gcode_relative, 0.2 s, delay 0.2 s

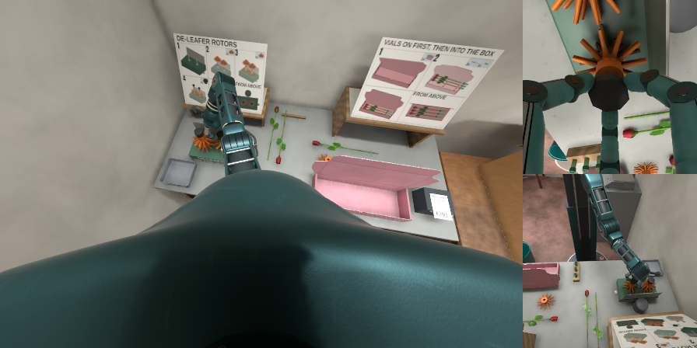R 566 174 187, 1 0 -100, 59 -81 1, 35, tips 0 -26 152, 22 12 152, -23 13 152. Base. Camera 89 -1 863, 37 -1 -93, -2 -100 0

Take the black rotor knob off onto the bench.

G91 G1 X0.5 Y0.6 Z0.4 A0.0 B0.0 C0.0 S20.1
